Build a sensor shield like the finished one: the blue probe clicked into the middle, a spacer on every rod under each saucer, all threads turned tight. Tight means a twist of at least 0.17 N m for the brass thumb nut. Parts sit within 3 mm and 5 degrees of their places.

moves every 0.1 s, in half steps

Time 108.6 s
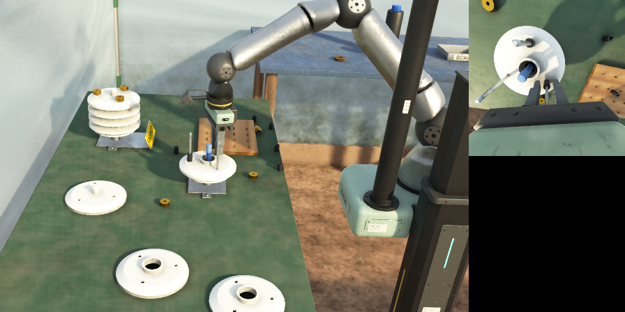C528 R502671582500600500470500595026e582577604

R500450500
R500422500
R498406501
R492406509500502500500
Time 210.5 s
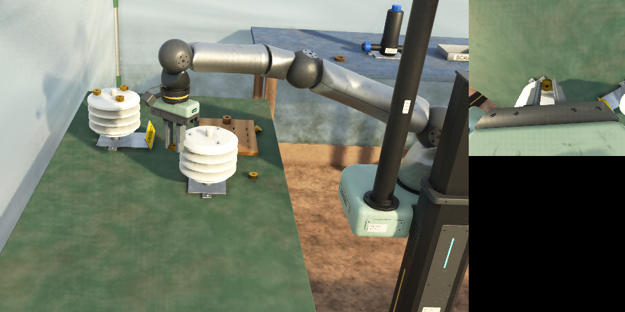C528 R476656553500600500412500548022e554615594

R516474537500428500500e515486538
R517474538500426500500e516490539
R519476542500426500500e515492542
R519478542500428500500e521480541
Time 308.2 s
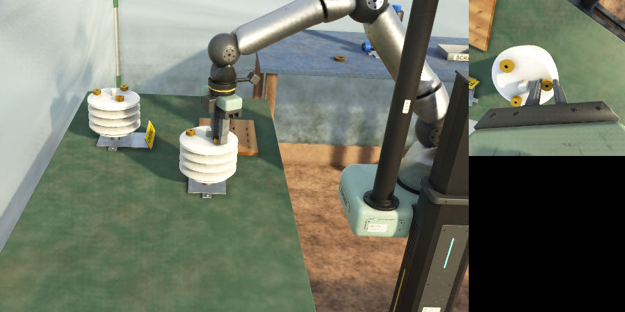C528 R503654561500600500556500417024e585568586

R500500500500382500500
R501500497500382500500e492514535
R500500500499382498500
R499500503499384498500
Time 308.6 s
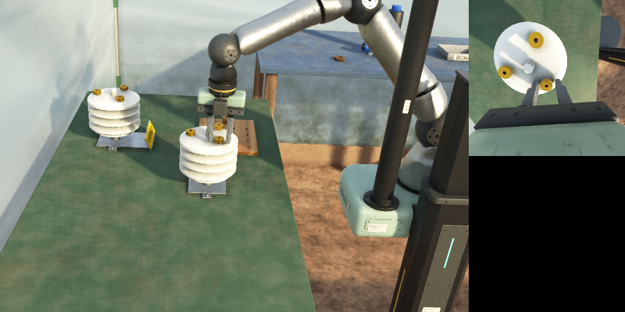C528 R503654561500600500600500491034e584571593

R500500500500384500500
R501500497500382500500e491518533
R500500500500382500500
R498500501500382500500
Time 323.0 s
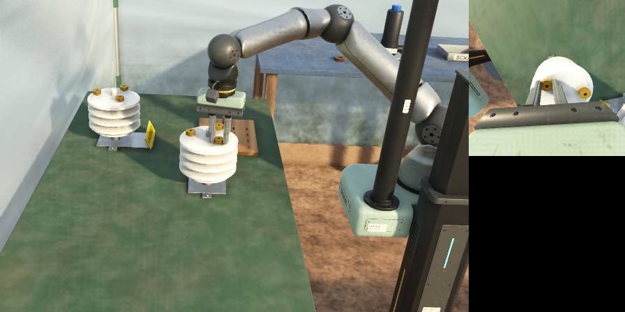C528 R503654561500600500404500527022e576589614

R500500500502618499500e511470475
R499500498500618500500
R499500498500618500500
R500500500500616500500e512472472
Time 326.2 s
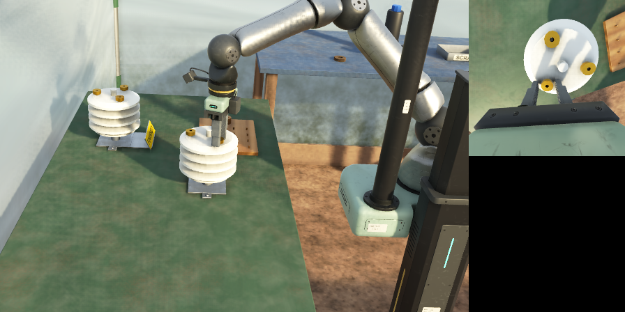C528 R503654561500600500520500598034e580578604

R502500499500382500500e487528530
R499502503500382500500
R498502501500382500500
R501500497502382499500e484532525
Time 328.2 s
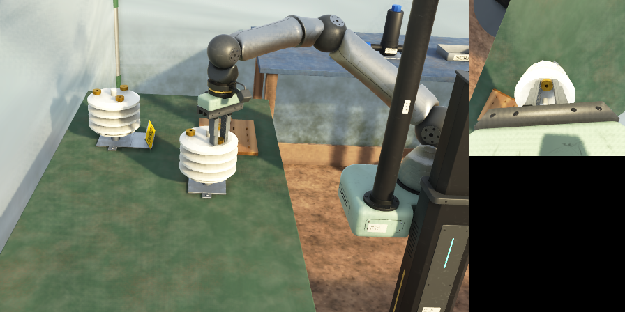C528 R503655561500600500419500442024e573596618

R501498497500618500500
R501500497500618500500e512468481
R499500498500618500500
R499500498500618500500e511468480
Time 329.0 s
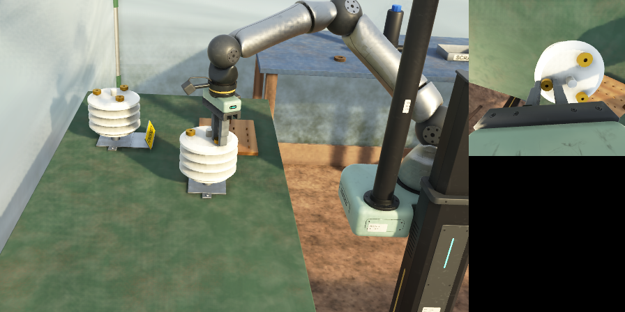C528 R503655561500600500451500587024e578582609

R499500498500618500500
R497500499500616500500e511476471
R497500499500616500500
R497500499500618500500
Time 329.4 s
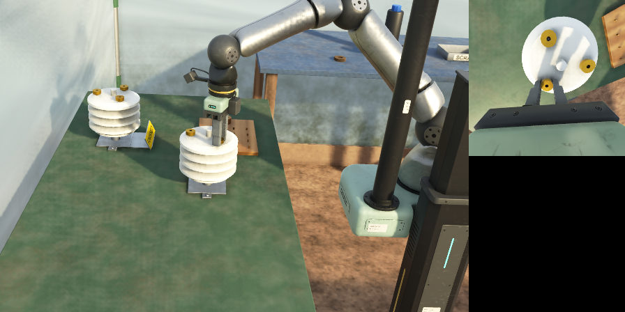C528 R503655561500600500547500588024e581577602

R498500501501618502500e510478469
R498500501503618501500
R498500501500618500500
R498500501500618500500
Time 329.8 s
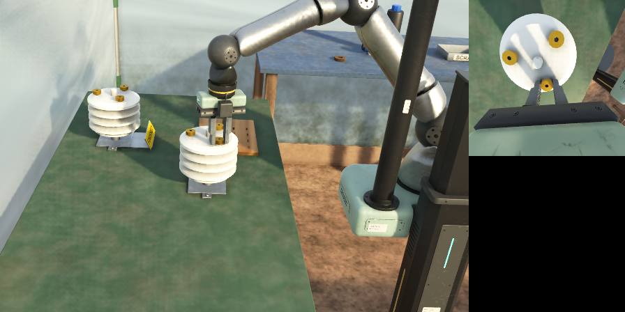C528 R503655561500600500598500518024e583572595

R500500500500618500500e507488473
R500500500502618499500
R500500500502618499500
R501500502500608500500
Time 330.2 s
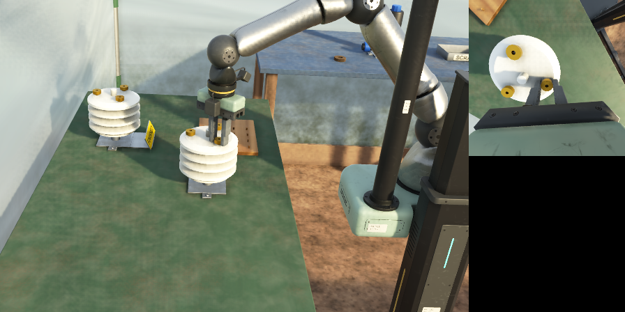C528 R503655561500600500575500434024e585570588

R501498502500568500500
hold
hold
R500498500500500500500
hold
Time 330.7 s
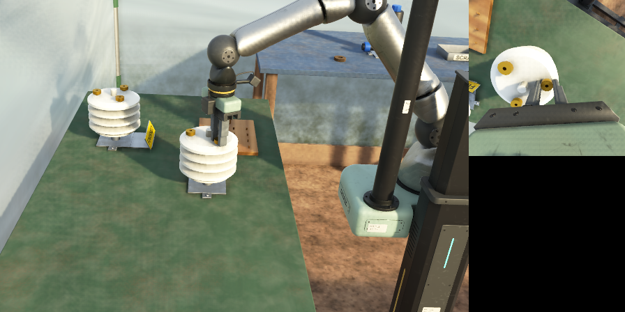C528 R503655561500600500552500415024e585569586

R500498500500494500510
R500498500500462500500
R502500499500426500500e495508524
R500502500500410500500
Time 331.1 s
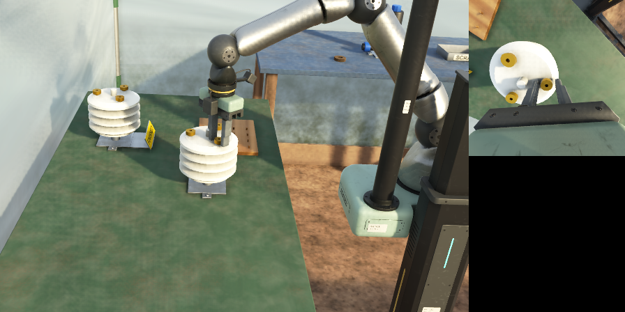C528 R503655561500600500574500433034e585569588

R501500502500408500500
R500500500500408500500
R500500500500416500500
R500500500500448500500
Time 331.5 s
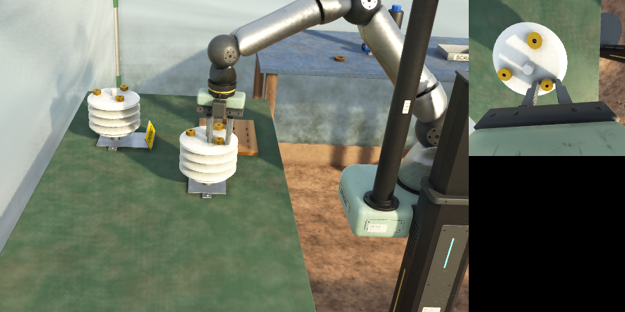C528 R503655561500600500599500488034e584571593

hold
hold
R500500500500500500500
hold
R500500500500500500491
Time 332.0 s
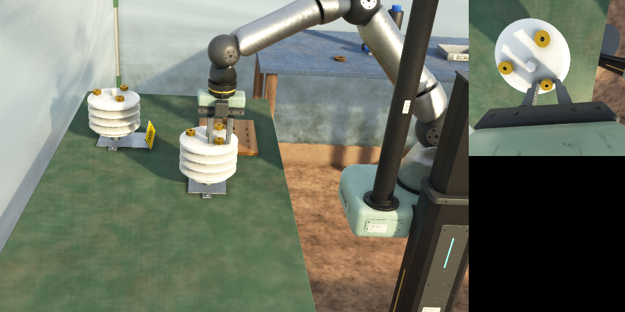C528 R503655561500600500600500503034e584571593

hold
R500500500500500500491
hold
hold
hold
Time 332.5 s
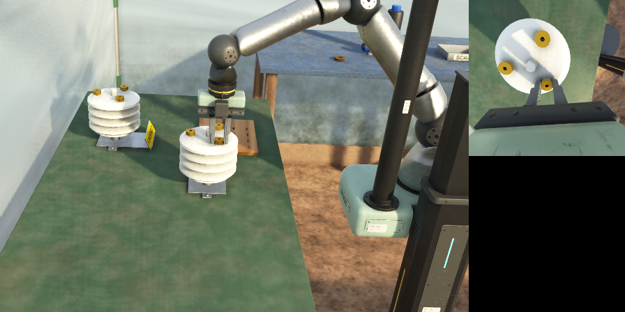C528 R503655561500600500600500503022e584571593

R500500500500540500491e500498496
R500502500500578500500
R500502500500590500500
R500502500500592500500
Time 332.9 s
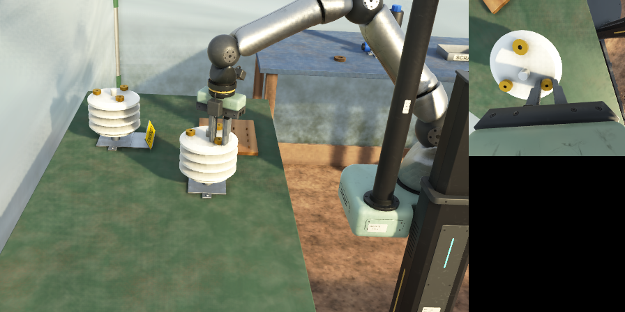C528 R503655561500600500591500458022e584570590

R500502500500592500500
R500502500500586500500
R500502500500554500500
R500500500500520500500
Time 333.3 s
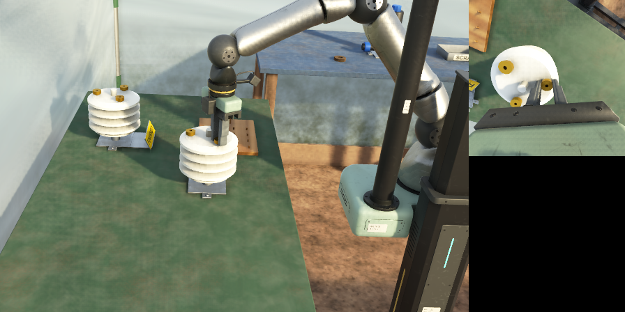C528 R503655561500600500554500416022e585569586

hold
hold
R500500500500502500511
hold
hold
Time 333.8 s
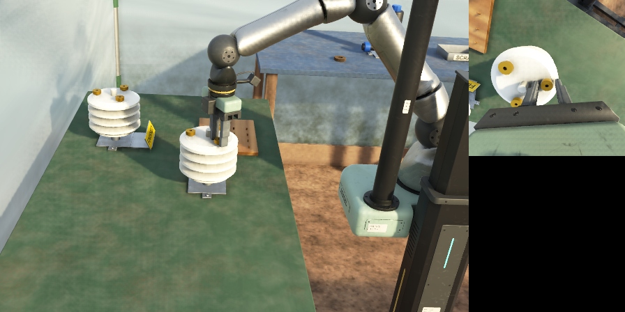C528 R503655561500600500553500415033e585568585

hold
hold
hold
R500482500
R500460500500498500500
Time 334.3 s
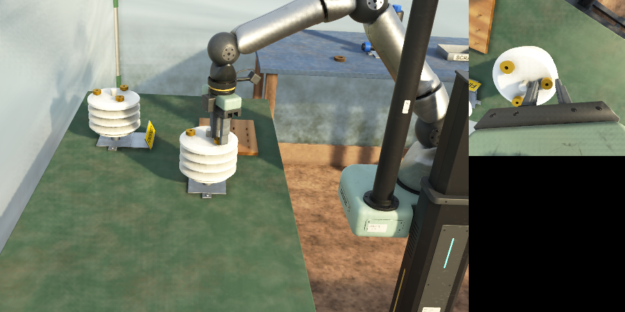C528 R503652561500600500553500415033e586568585

R505442501500482500500e517488509
R513434506500462500500
R521436513500446500500
R529446514500436500500
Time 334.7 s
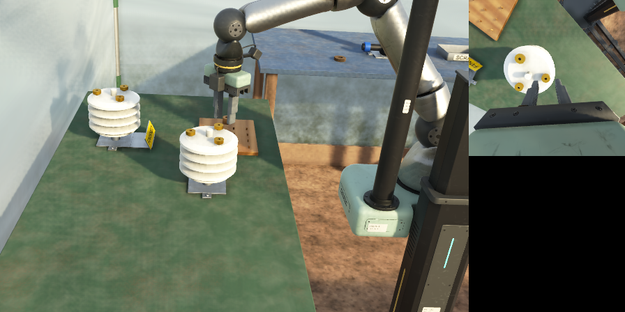C528 R506638562499600500577500436033e591565587

R536460518500432500500
R545472522500432500500
R549478525501432497500
R549480525501436497500
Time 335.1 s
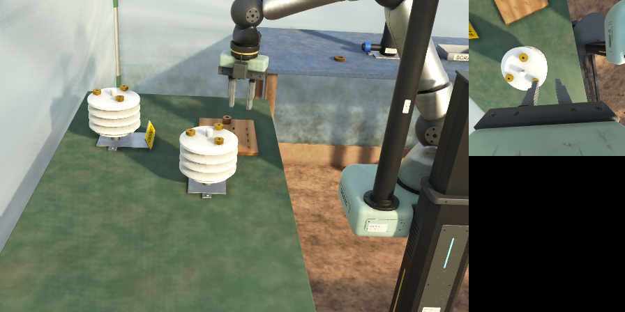C528 R516632567500600500598500482033e601559590

R541484520500452500500
R531490514500468500500
R516496507500484500500
hold
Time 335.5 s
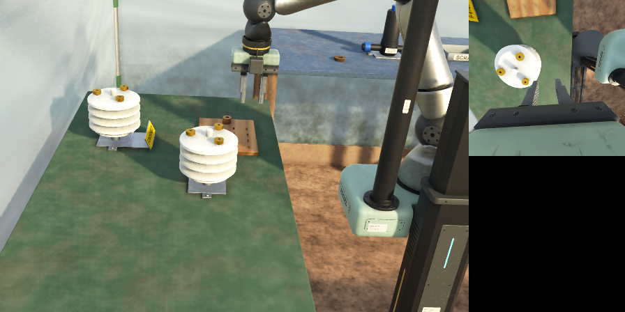C528 R522630570499600500600501503033e608556591

hold
hold
hold
hold
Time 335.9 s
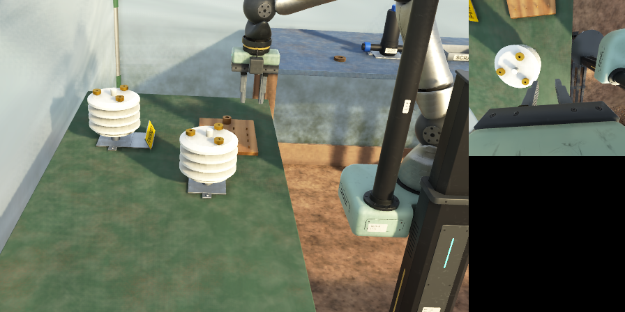C528 R522630570500600500600500503033e608556591

hold
hold
hold
hold
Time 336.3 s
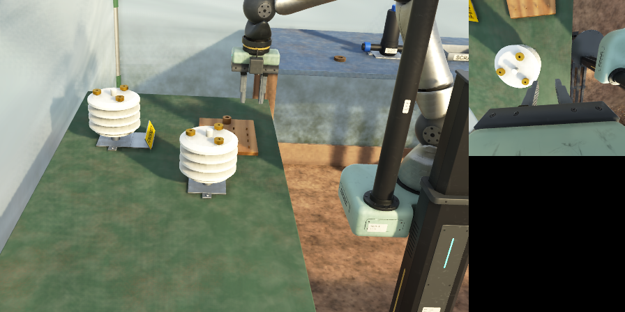C528 R521630570500600500600500503033e608556591

done
